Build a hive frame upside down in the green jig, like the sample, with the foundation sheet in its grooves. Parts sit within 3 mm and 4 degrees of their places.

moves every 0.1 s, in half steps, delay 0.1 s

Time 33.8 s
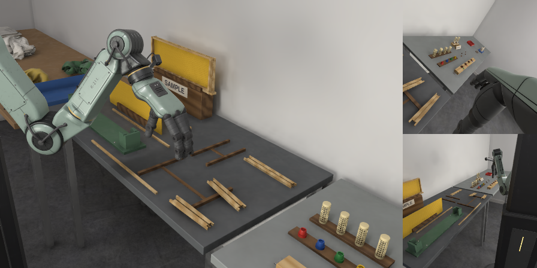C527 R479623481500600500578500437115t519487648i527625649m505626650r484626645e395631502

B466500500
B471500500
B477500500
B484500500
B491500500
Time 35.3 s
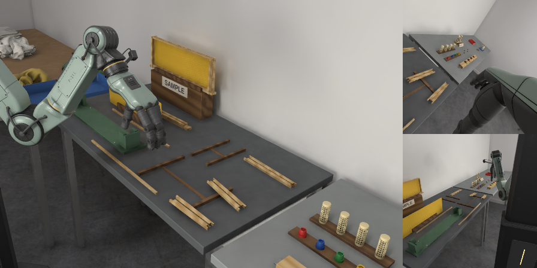C527 R465627492500600500578500437115t519487648i527625649m505626650r484626645e382635511

R500548500e493544500
R500546500e494542499
R500538500e500540500
R500540500e500540500
R500538500e500540500
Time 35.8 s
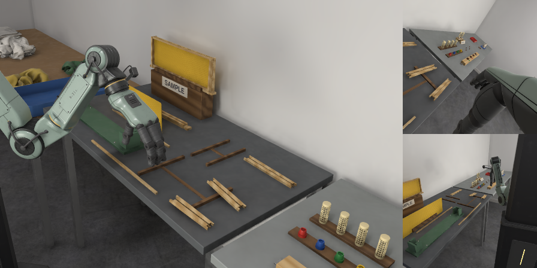C527 R465639492500600500578500437115t519487648i527625649m505626650r484626645e381647511

R500538500e500540500
R500538500e500540500
R500540500e500540500
R500538500e502540499
R500538500e502540499
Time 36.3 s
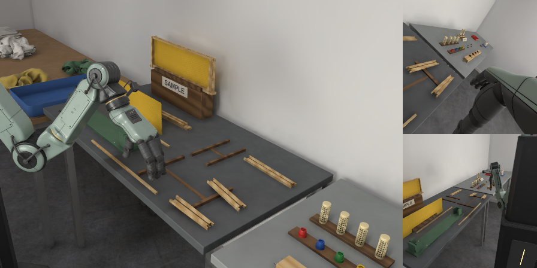C527 R465651492500600500578500437115t519487648i527625649m505626650r484626645e382658511

R500540500e500540500
R500540500e500540500
R500538500e502540499
R500530500e507538500
R499520498e509528498
